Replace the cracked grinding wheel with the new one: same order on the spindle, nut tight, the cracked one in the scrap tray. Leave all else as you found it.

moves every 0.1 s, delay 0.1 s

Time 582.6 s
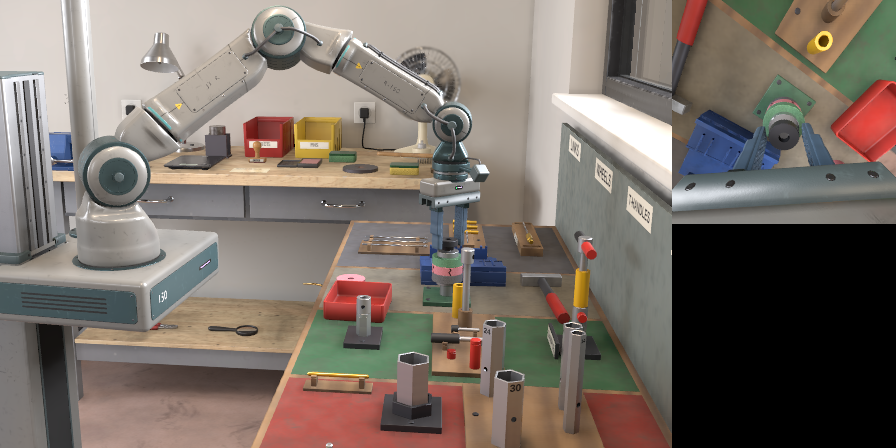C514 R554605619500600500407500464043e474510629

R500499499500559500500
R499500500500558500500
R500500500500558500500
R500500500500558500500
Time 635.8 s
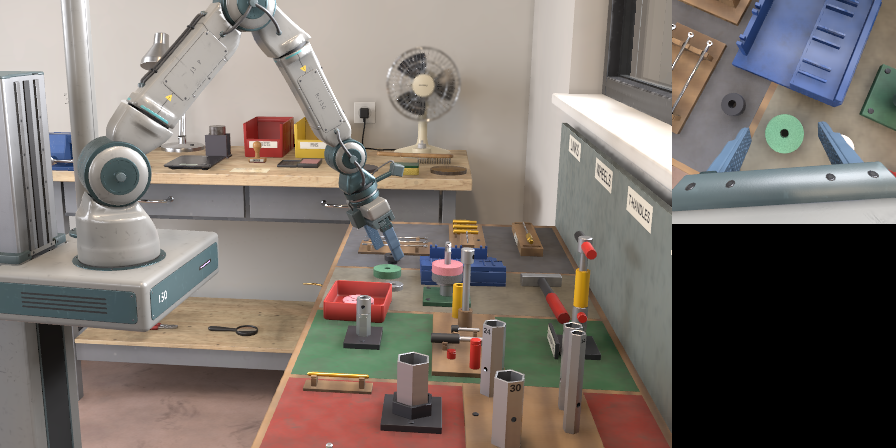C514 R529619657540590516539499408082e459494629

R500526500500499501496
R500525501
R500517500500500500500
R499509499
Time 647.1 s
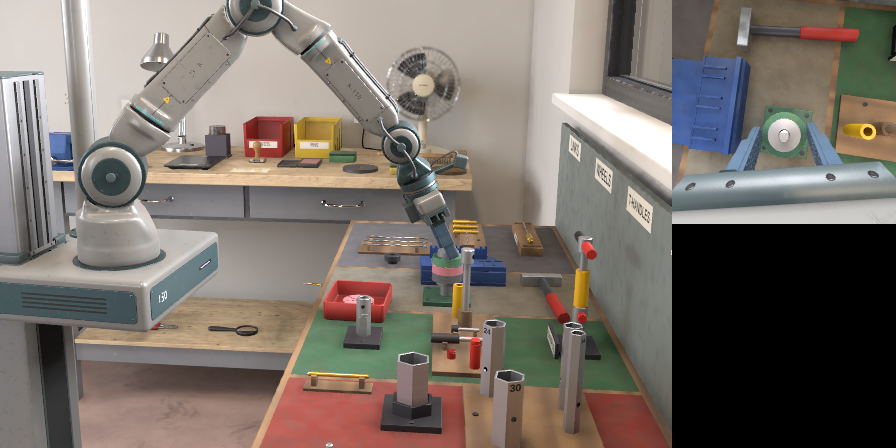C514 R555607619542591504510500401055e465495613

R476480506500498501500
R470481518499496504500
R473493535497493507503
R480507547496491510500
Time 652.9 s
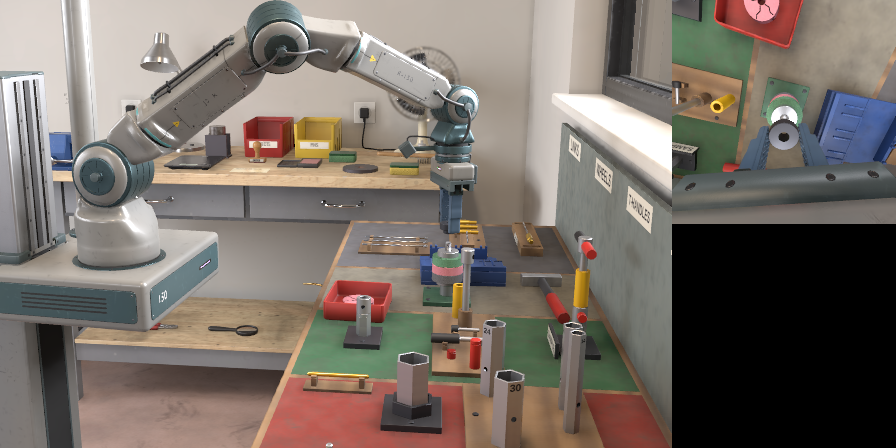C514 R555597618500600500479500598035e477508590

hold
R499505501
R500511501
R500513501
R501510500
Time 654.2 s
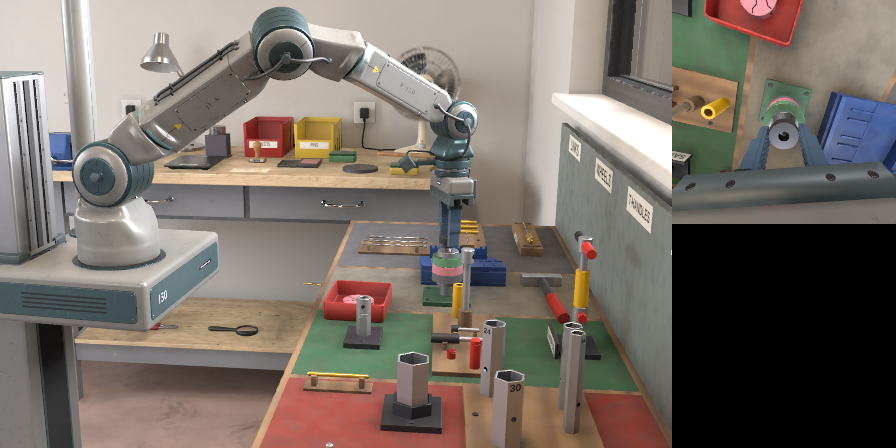C514 R554603618500600500489500599035e478510591

R500501499500550500500
R500501499500556500500
R500501499499557500500
R500501499499557500500
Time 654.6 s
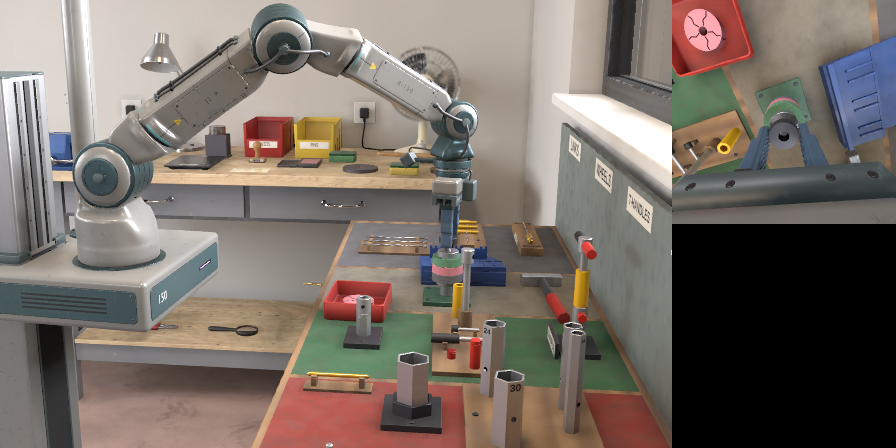C514 R554603618500600500545500589035e478508596

R500501499499557500500
R499501499499557500500
R499501499499557500500
R499501499499557500500
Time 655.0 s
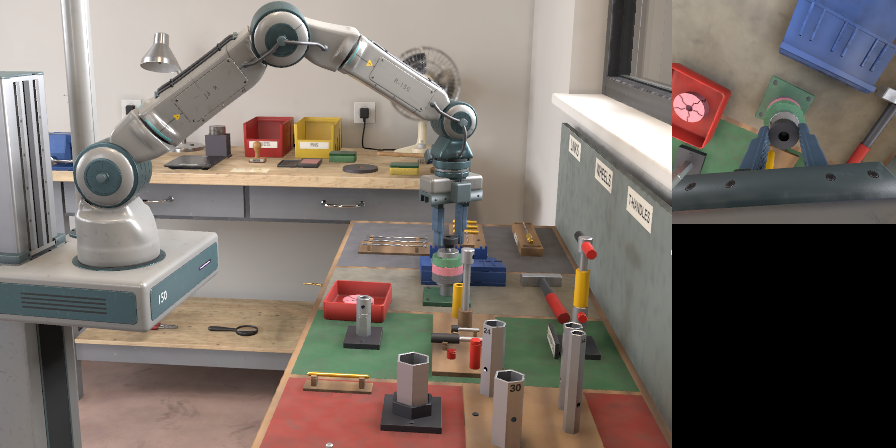C514 R554603618500600500595500531035e477506602

R499501499499556500500
R499501499499557500500
R499501499499557500500
R499501500499557500500
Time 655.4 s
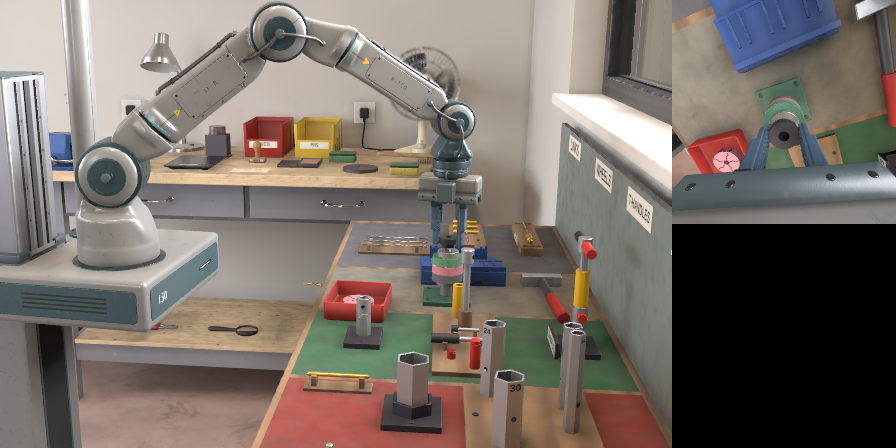C514 R554603618500600500589500455035e476505608

R499501500499557500500
R499501500499557500500
R499501500499557500500
R499501500499557500500e498502521
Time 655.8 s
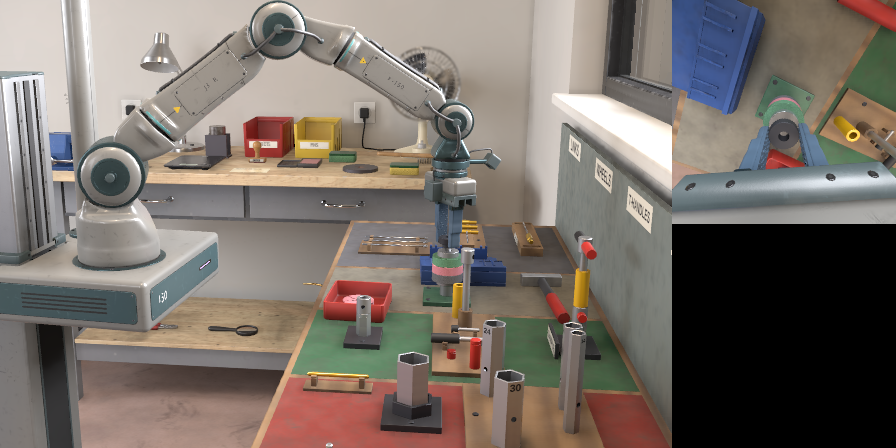C514 R554604618500600500531500405035e475505614

R499501500499557500500
R499501500499557500500
R499501500499557500500
R499501500499556501500
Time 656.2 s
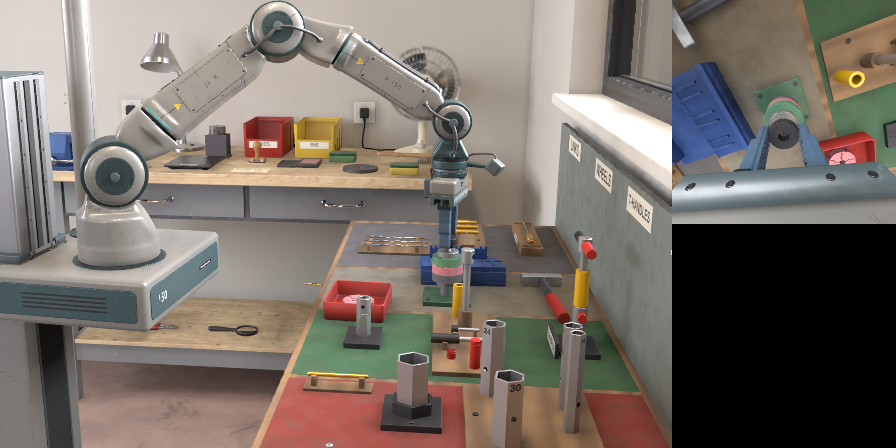C514 R554604619500600500454501411035e474506622

R500501500499556501500
R500501500500557501500
R500501500500557500500
R500501500499557500500
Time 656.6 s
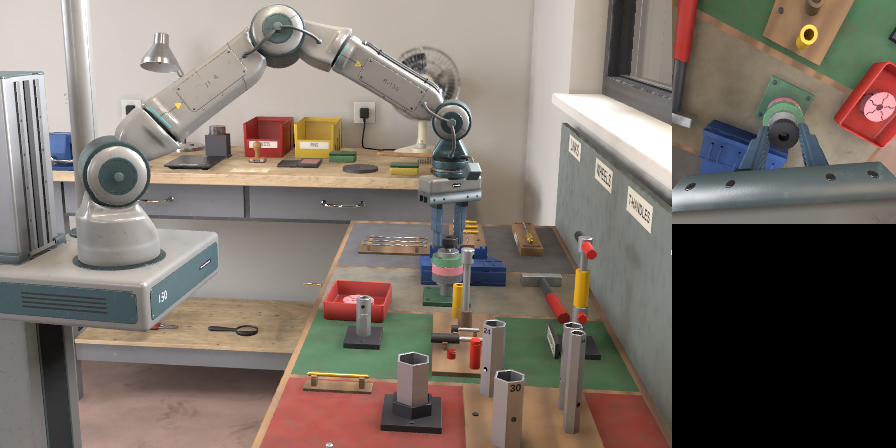C514 R554604619500600500402500479035e474509629

R500501500499557501500
R500501500500557500500
R500501500500557500500e500511517
R500500499500557500500
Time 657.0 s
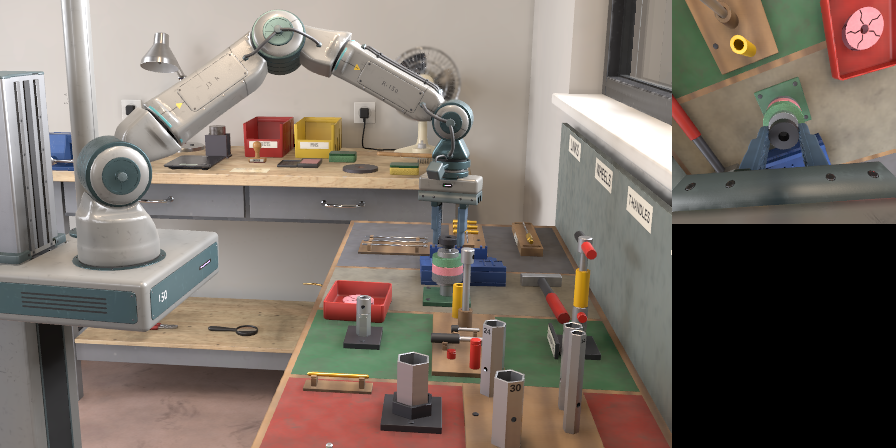C514 R554604619500600500411500546035e474511634

R500500499499557500500
R500500499500557500500
R500500499500553500500
R500500499499535500500
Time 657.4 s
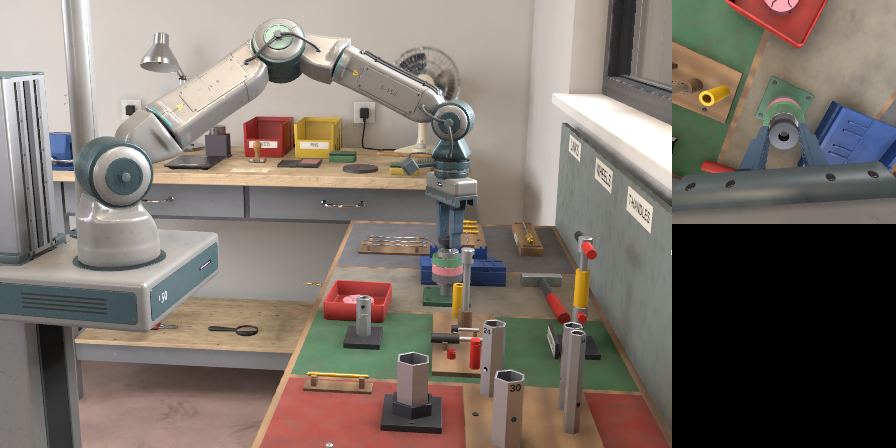C514 R554604619500600500479500598035e474516641

hold
R500500500500503500500
hold
hold
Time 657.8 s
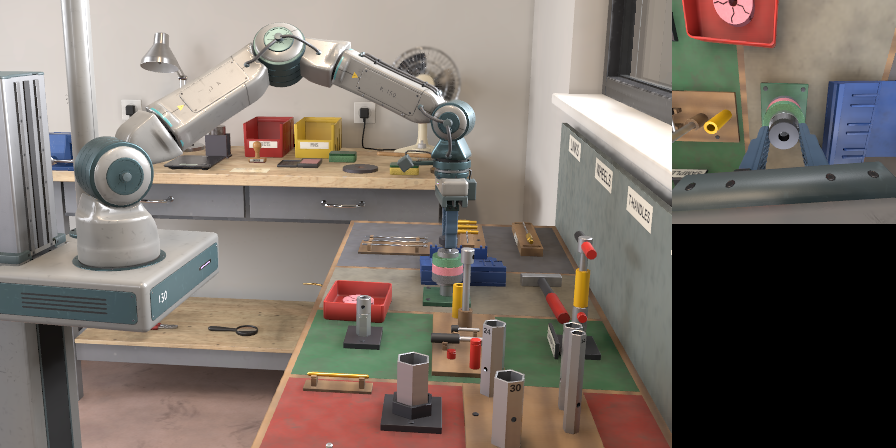C514 R554604619500600500501500600035e474517642

R500501500500499500510
R500501500500500500508
hold
hold
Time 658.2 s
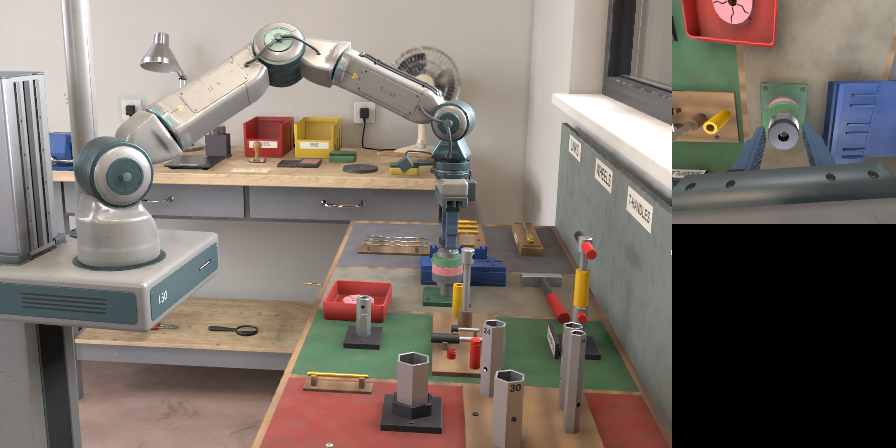C514 R554604619500600500501500600043e474517642

R500499500500487500500
R500499500500466500500
R500499499500449500500
R500500499500442500500e501492489
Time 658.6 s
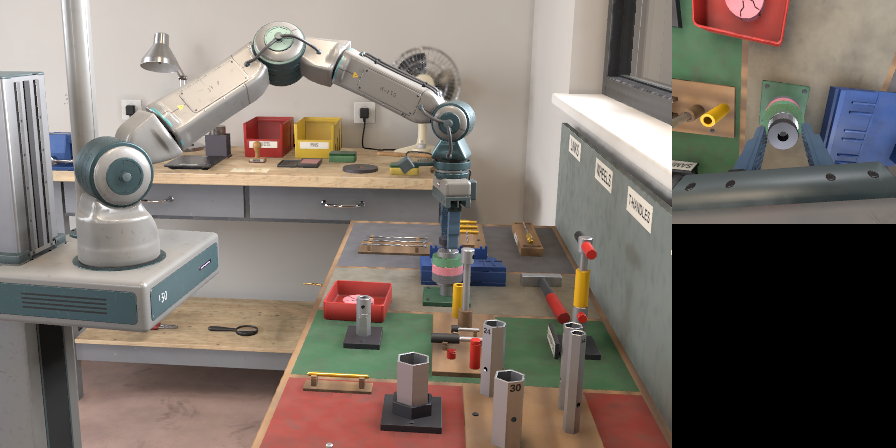C514 R554604619500600500472500596043e474515639

R500500500500441500500
R499500501500441501500
R499500500500441500500
R500499499501442500500
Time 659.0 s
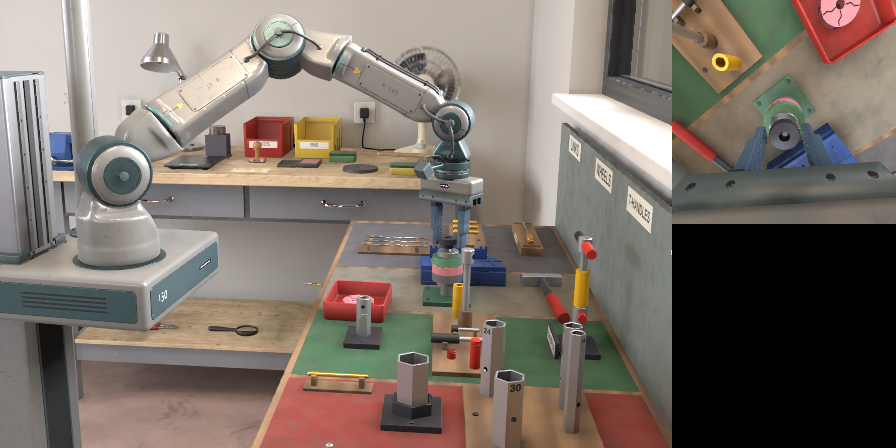C514 R554604619500600500416500555043e474513635

R500500499501442500500
R500500500500441500500
R499500500500441500500
R499499500500441500500
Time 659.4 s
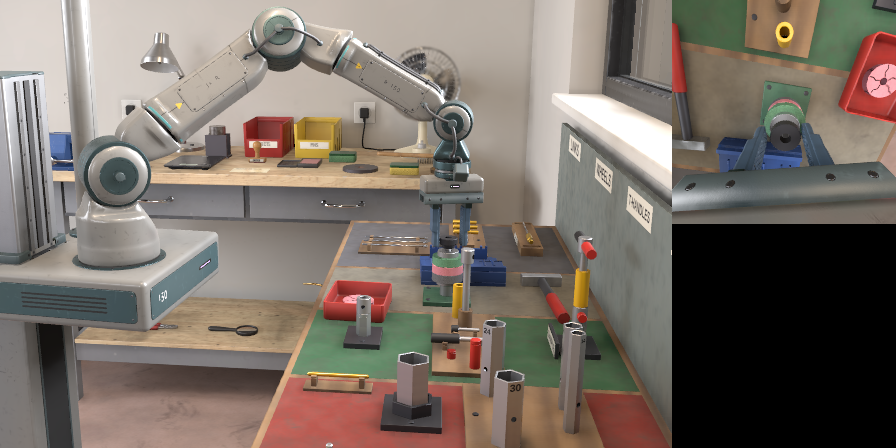C514 R554604618500600500403500477043e475509628

R500499499500442501500
R500500500500442501500
R500500500501442500500e501497486
R500500500501441500500
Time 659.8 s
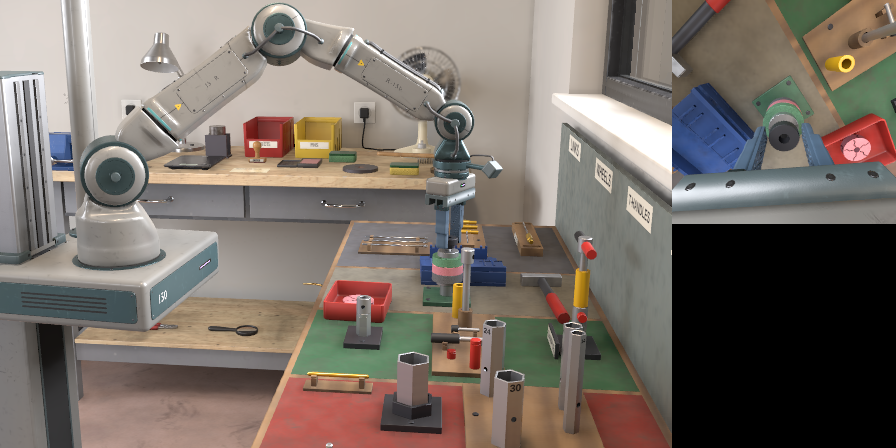C514 R554604619500600500450499414043e475507622

R500500500500441500500
R500500500500441500500
R499500500500441500500
R499500499500442500500
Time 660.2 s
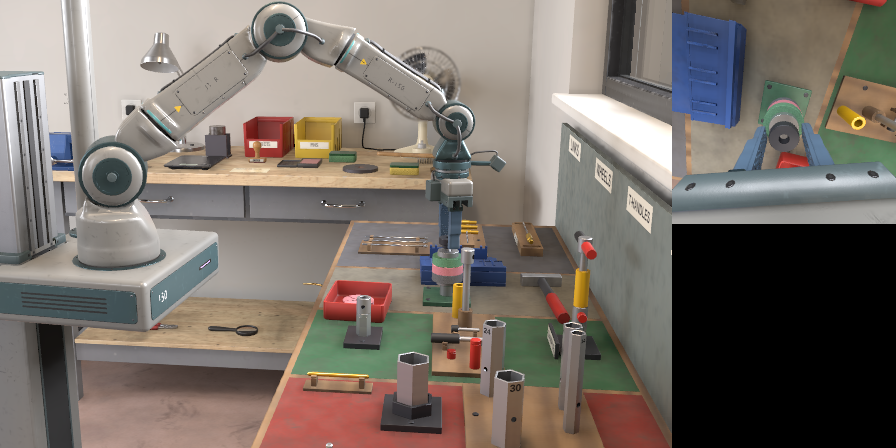C514 R554604619500600500529500404043e475506616

R500500500500442501500
R500500500500442501500
R500500500501441500500
R499500500501441500500
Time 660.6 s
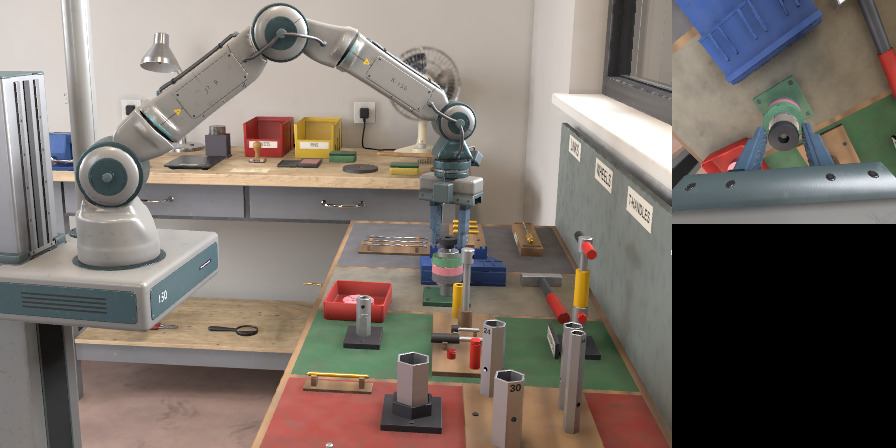C514 R554604619500600499589500454043e476506609

R499499500501441500500
R500500500500442500500
R500500500500442500500
R500500500500441500500e502503487
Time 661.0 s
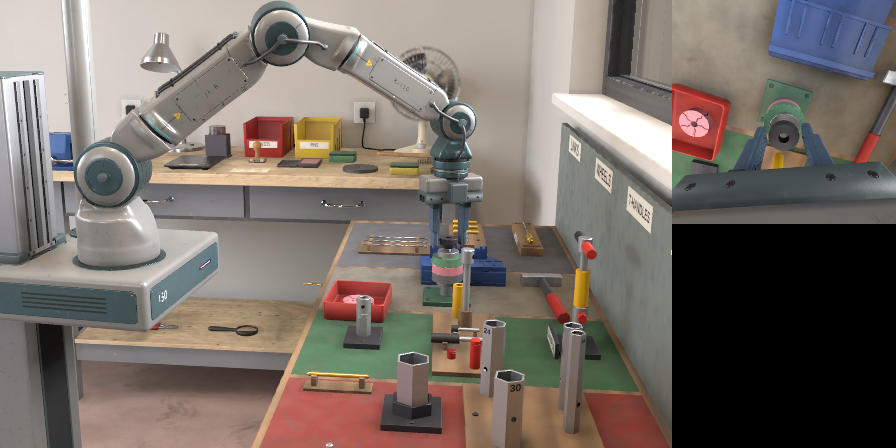C514 R554604618500600500590500543043e477507600

R500500500501441500500
R500500500501441500500
R499500499500442500500
R499500500500442500500
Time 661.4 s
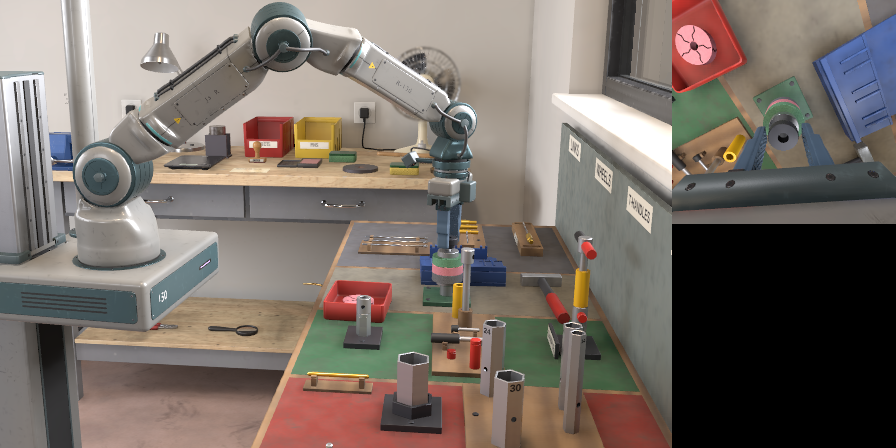C514 R554604618500600500540500592043e478508595

R500499501500454500500
R501499500500475500500
hold
hold
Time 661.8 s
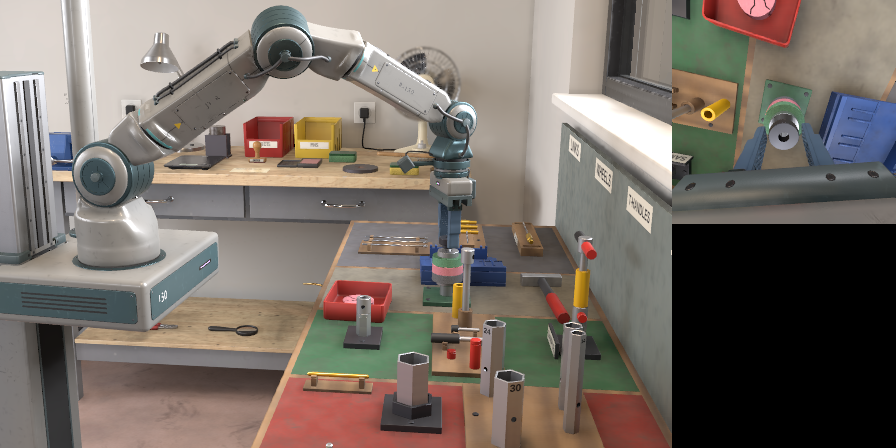C514 R554604618500600500480500598043e478510590

hold
R499500500500500500460
R499500500500500500460
R500500500500500500465
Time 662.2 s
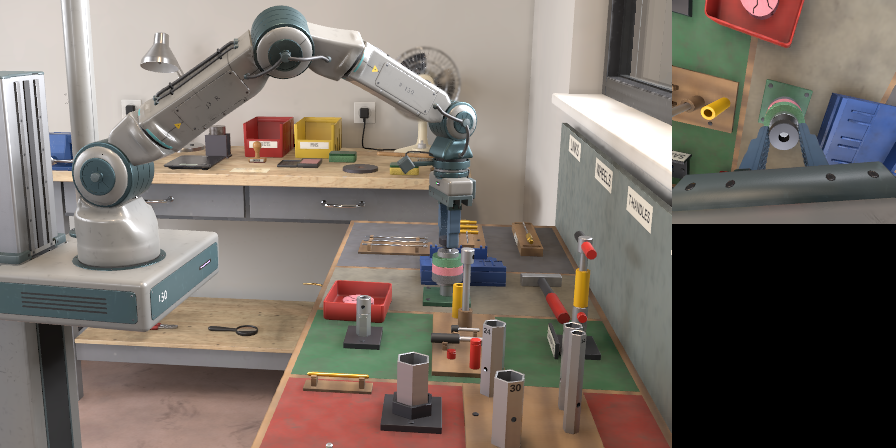C514 R554604618500600500479500598035e478510590

hold
R500500500500512500500
R500500500500534500500
R500500500500551500500
R499500500500558500500
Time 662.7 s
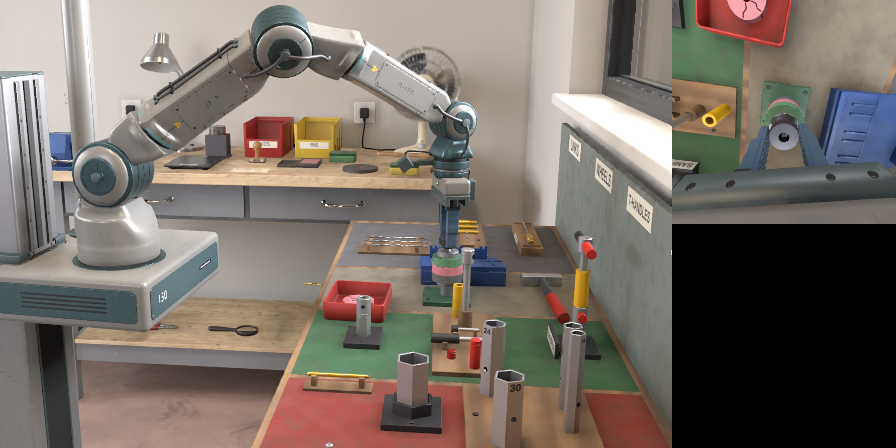C514 R554604618500600500498500600035e478509592

R499501500500559500500
R499501500500559500500
R499501500500559500500
R500501500499558500500
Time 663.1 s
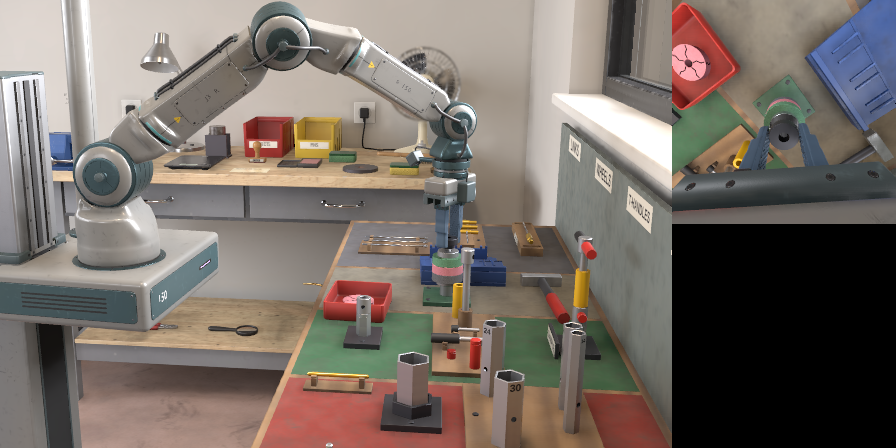C514 R554604618500600500578500563035e477507599

R500501500499558500500
R500501500499559500500e498498520
R500501500500559500500
R499501500500559500500
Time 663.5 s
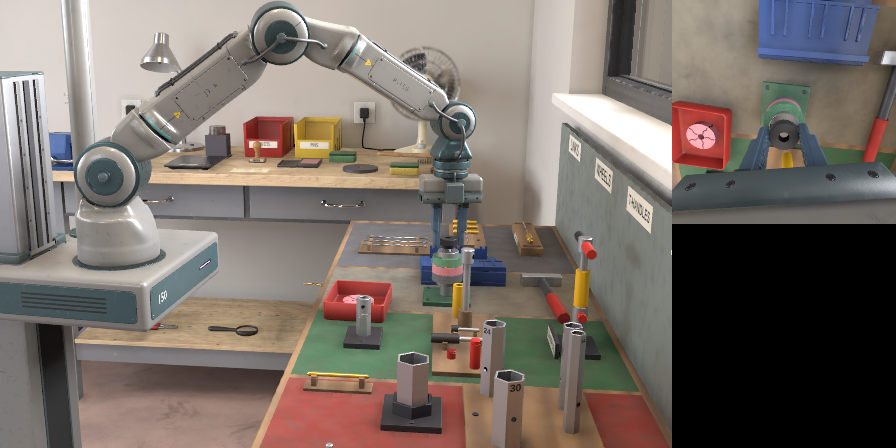C514 R554604618500600500600500497035e476506605

R499501500500559500500
R500501500499559500500
R500501500499558500500
R500501500499558500500
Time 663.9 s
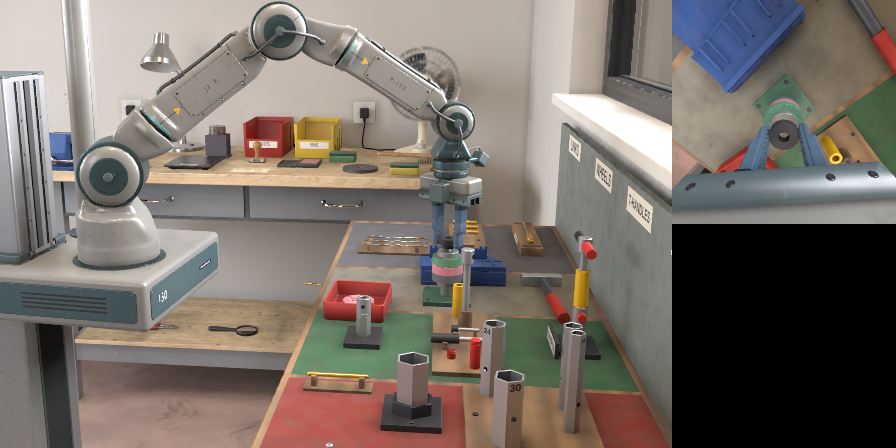C514 R554604618500600500558500419035e475506613

R500501500500559500500
R500501500500559500500
R500501500499559500500e498504520
R500501500499559500500
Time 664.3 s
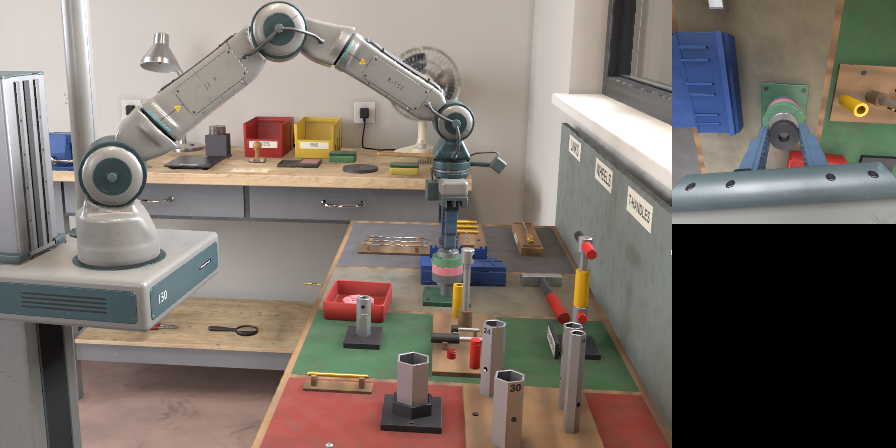C514 R554604619500600500482500402035e475507620

R500501500499559500500
R500501500499558500500
R500501499499558500500
R499501499499559500500
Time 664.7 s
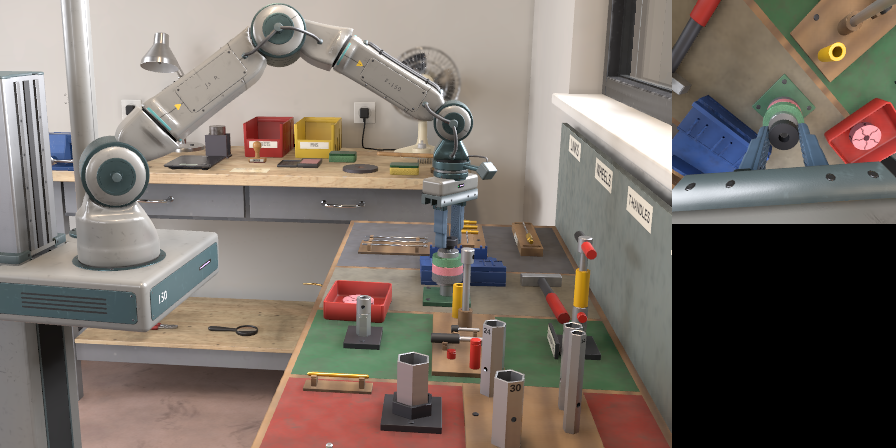C514 R554604619500600500422500438035e475508625

R499501499499559500500
R499500500499559500500
R499500500500558500500e500509519
R499500500500559500500
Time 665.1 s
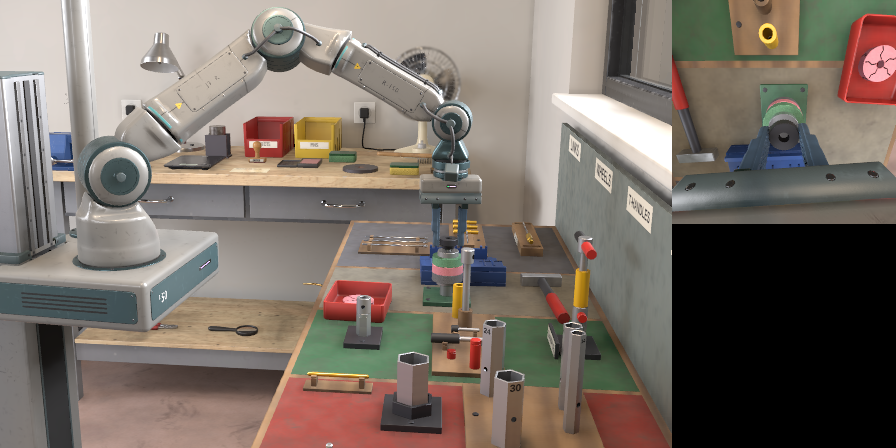C514 R554604619500600500401500514035e474510631

R499500500500559500500
R499500499499559501500
R499500499499558501500
R499500499500558500500
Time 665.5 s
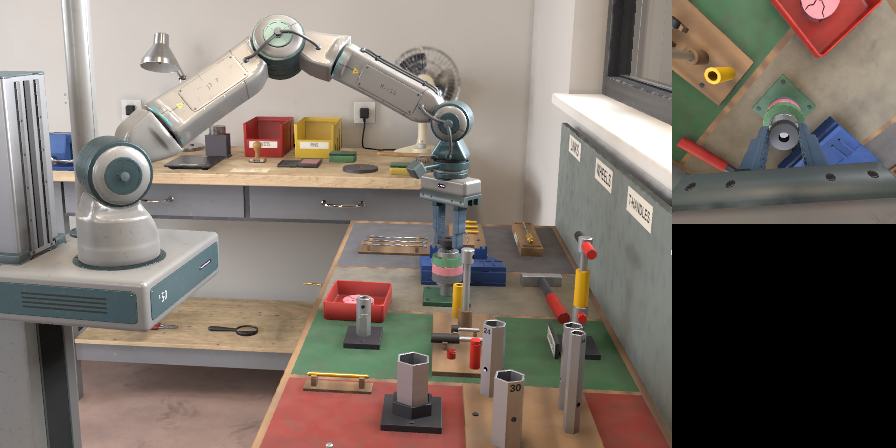C514 R554604619500600500442500582035e474514638

R500500500500547500500
R500500500500525500500
hold
R499500500500501500500
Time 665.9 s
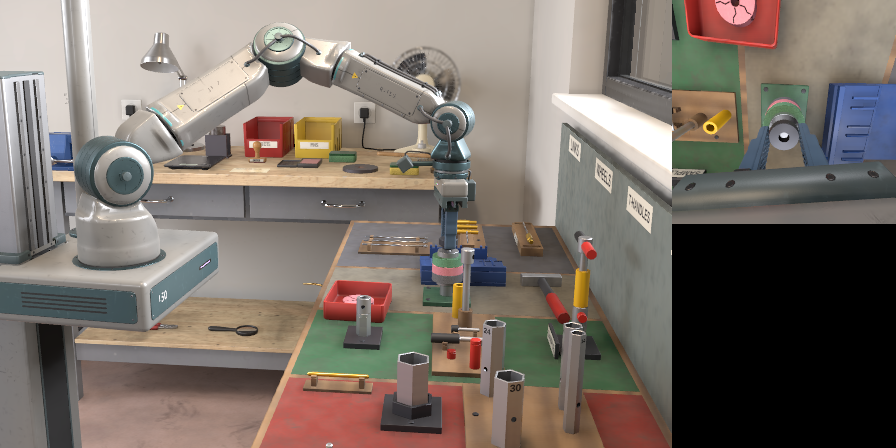C514 R554604619500600500500500600035e474517642

hold
hold
R499500499500500500510
R499500499500500500508
R500500500500496500500
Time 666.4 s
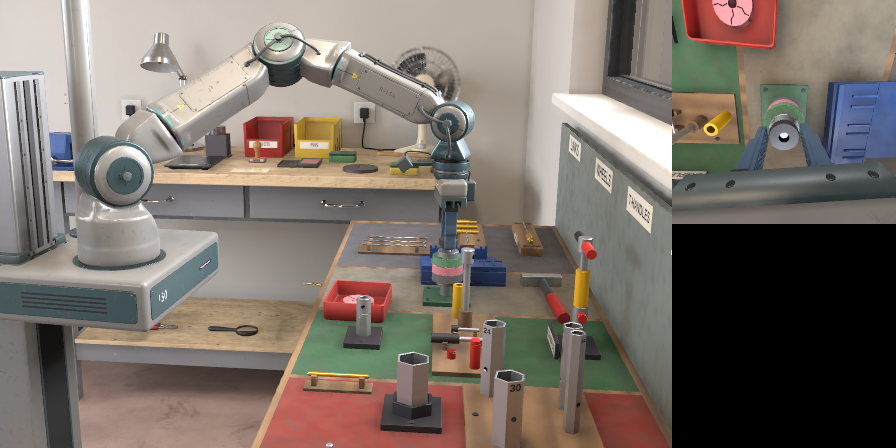C514 R554604619500600500501500600045e474517642

R501500500500477500500
R500500500500456500500
R500500499500444500500e500492489
R500500500500442500500
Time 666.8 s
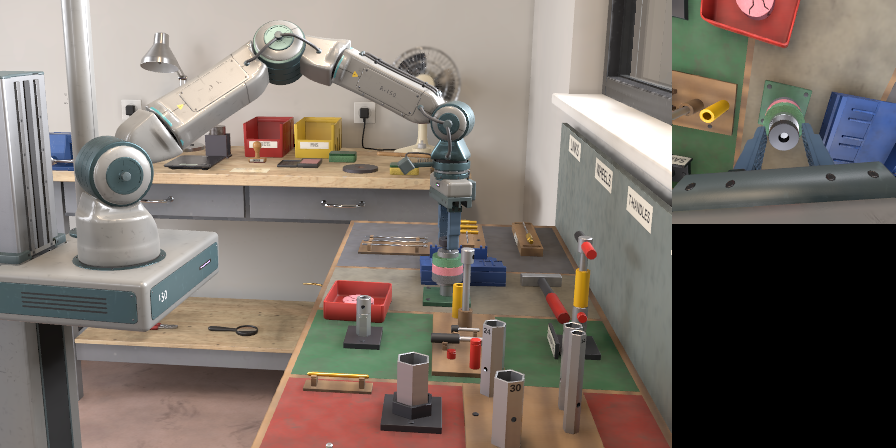C514 R554604619500600500472500596043e474515640

R500500500500441500500
R500499500500441500500
R500499499501441500500
R500500500501441500500
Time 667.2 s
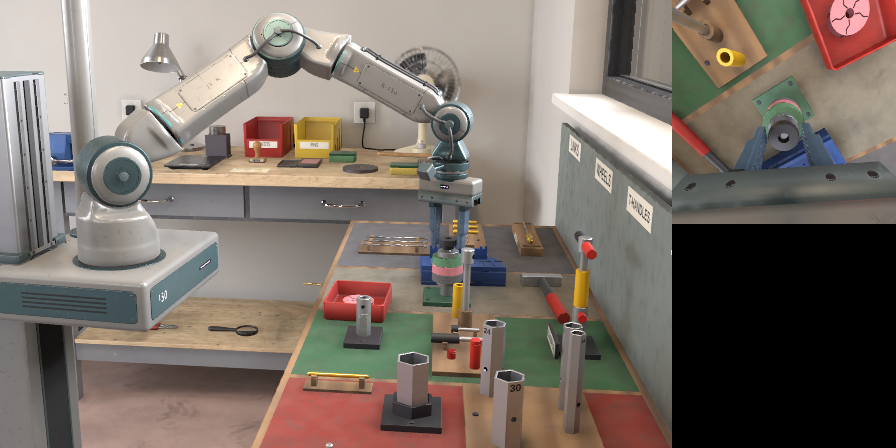C514 R554604619500600500407500537043e474511633

R500500500500442500500
R499500500500442500500
R500500500500441500500
R500500499500441501500
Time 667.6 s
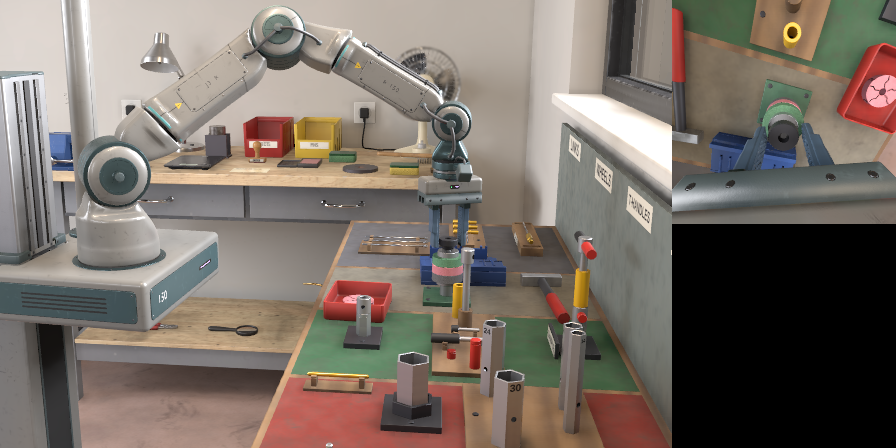C514 R554604619500600500409500458043e474508626

R500500500500442501500e502497487
R500500500501442500500
R500500500501441500500
R500499499500441500500
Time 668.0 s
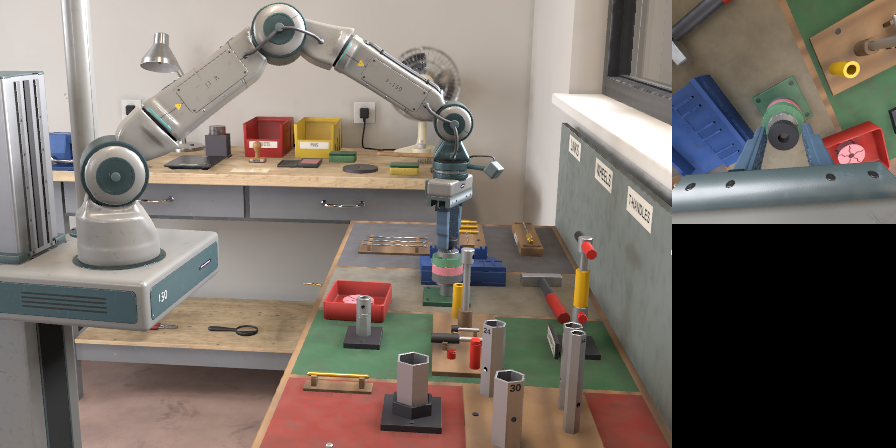C514 R554604619500600500459500409043e475507621

R500499500500441500500
R500500501500442500500
R500500500500442501500
R500500500500442501500
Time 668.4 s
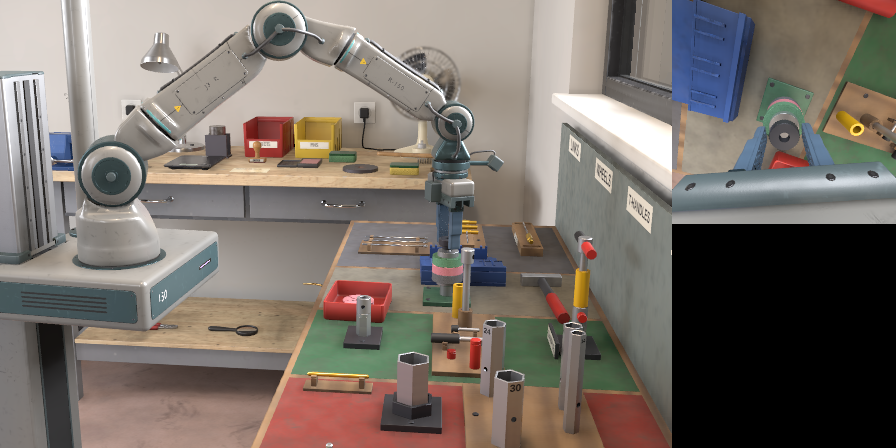C514 R554604619500600500538500408043e475506614

R500500500501441500500
R499500500501441500500
R499500499501441500500e501501486
R500500500500441500500
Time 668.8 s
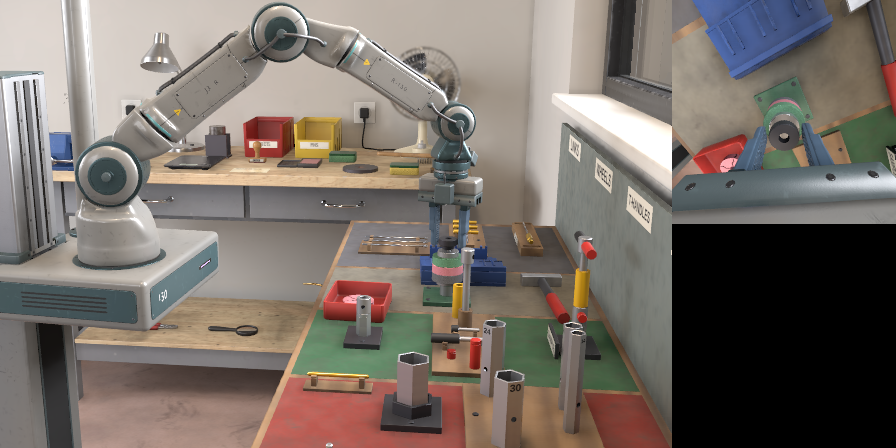C514 R554604618500600500593500464043e476506607

R500501500500442500500
R500500500500442500500
R500500500500442500500
R500500500500441500500
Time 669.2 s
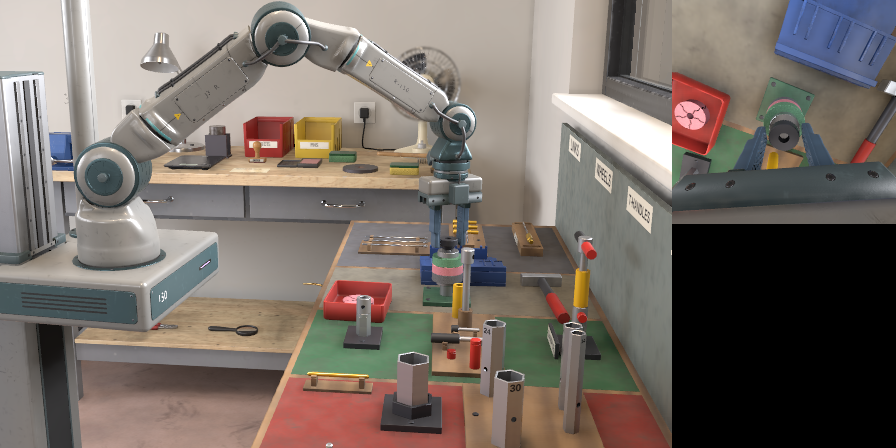C514 R554604618500600500590500543043e477507601

R500500500501441500500
R500500500501441501500
R500499500500442501500
R500500500500445500500
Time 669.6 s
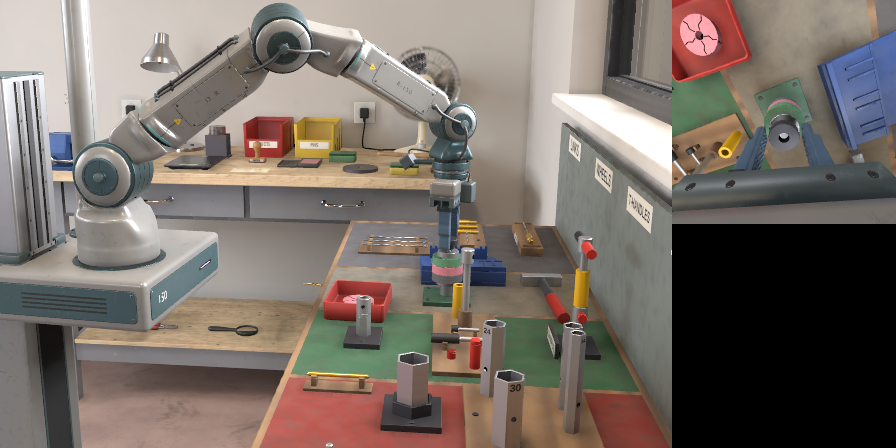C514 R554604618500600500531500595043e478508594

R500499500501464500500
R499500499501485500500
R500500500
hold
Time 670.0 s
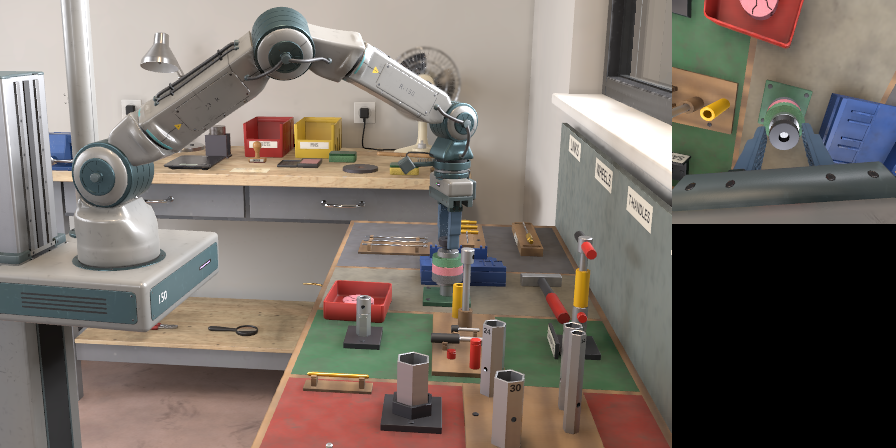C514 R554604618500600500479500598043e478510590

hold
R500500500500500500460
R500500500500500500460
R500500500500500500462
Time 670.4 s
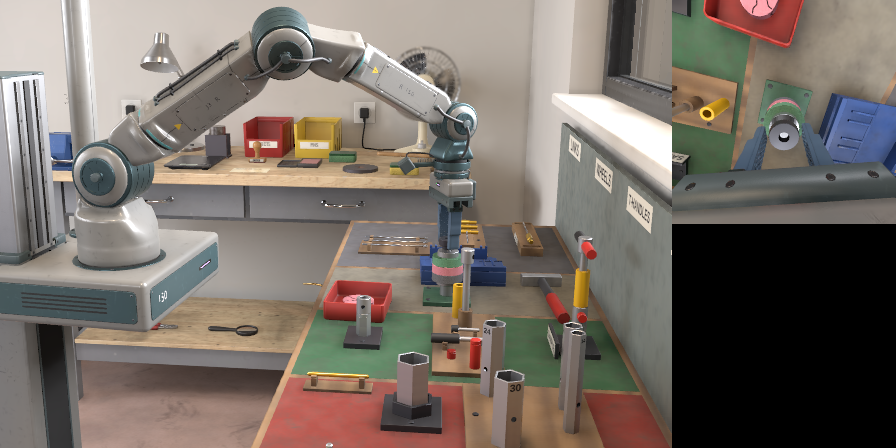C514 R554604618500600500479500598035e478510590

hold
R500500500500512500500
R500500500499534500500
R500500500499551500500
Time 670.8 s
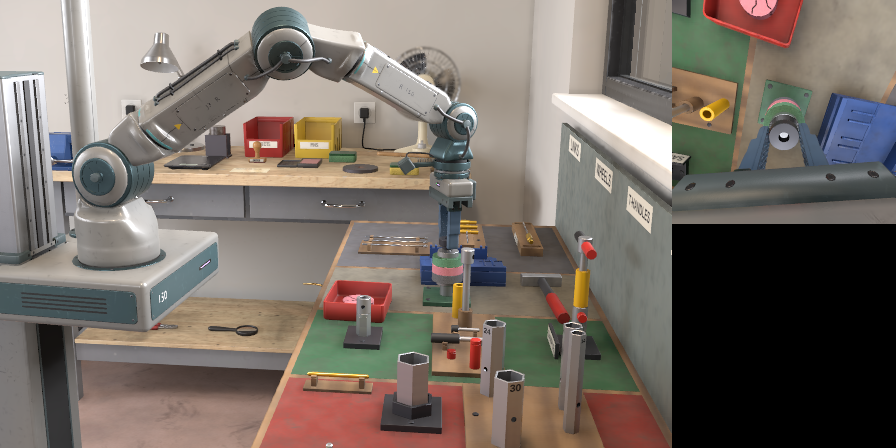C514 R554604618500600500484500599035e478510590

R500500500499558500500
R500500500499559500500
R499500500499559500500
R499500500499559500500
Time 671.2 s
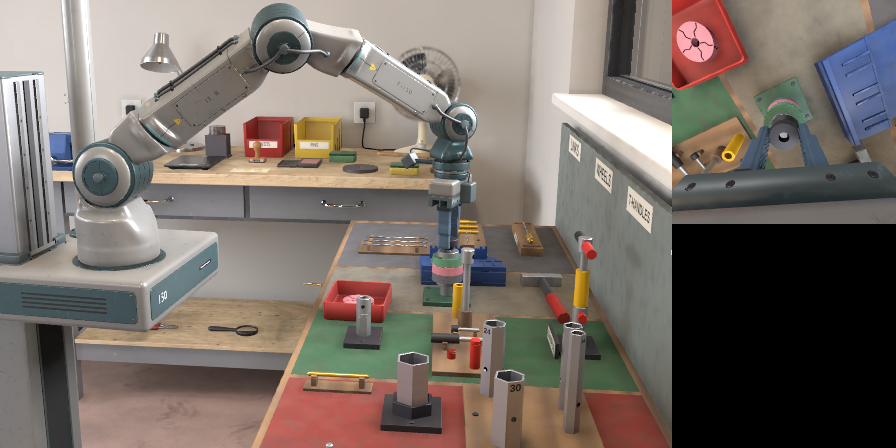C514 R554604618500600500555500583035e478508596

R499500500499558500500e498496521
R500500500499558500500
R500500500499559501500
R500500500499559500500
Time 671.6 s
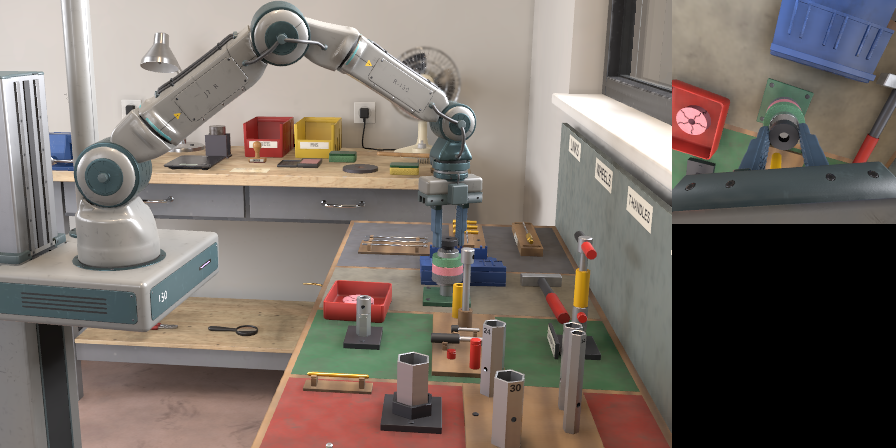C514 R554604618500600500598500517035e476506603

R499501500499559500500
R499501500500559500500
R500501500500559500500
R500501500500558500500
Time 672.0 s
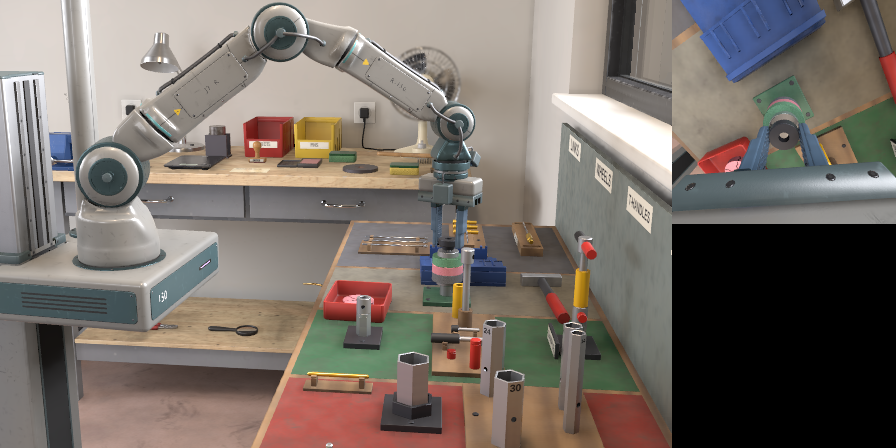C514 R554604618500600500580500440035e476506610

R500501500500558500500
R500501500499559500500
R500501500499559500500
R500501500500559500500
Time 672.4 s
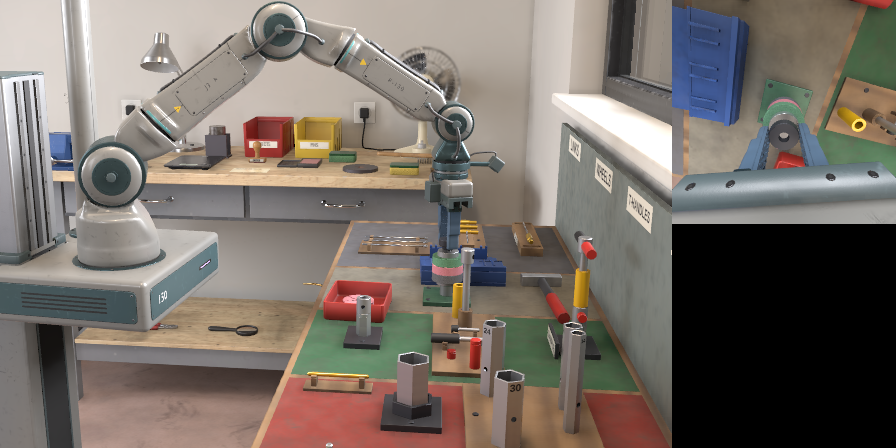C514 R554604619500600500512500401035e475506616

R500501500499558500500e499504520
R500500500499558500500
R500500500499559500500
R500500500500559500500
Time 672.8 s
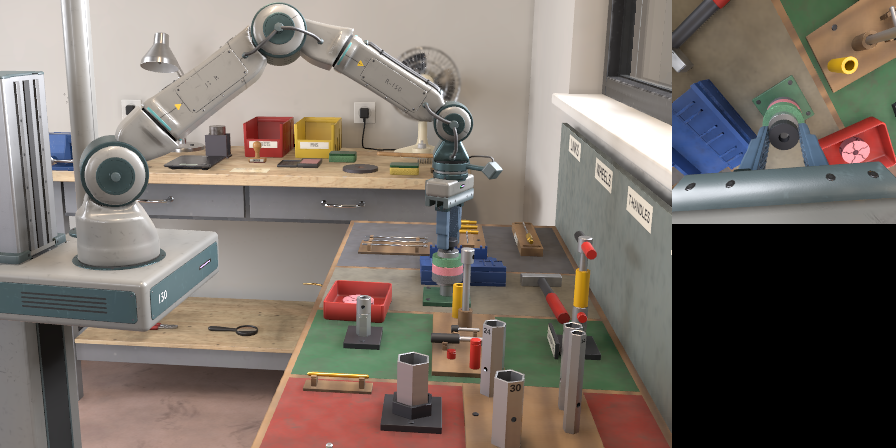C514 R554604619500600500429500430035e475508625

R500500499500559500500
R499500499499559500500
R499500499499559500500
R499500500499558500500e499510519
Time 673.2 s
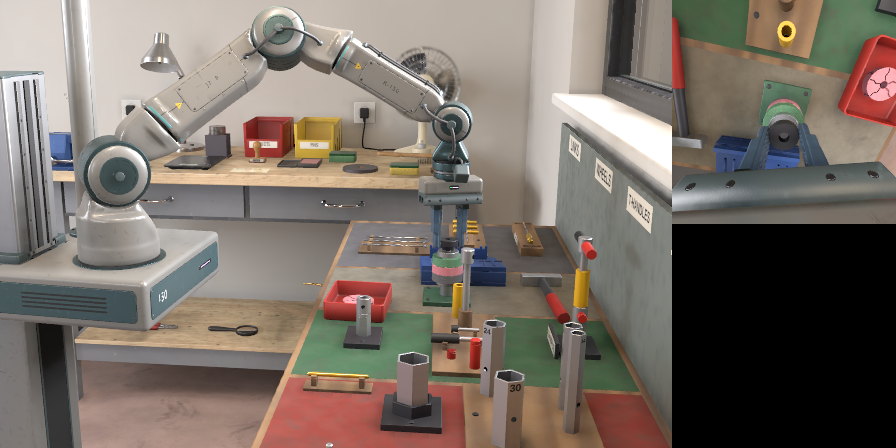C514 R554605619500600500400500494035e474509630

R499500500500558500500
R499500500500559500500
R499500500500559500500
R499500499500559500500
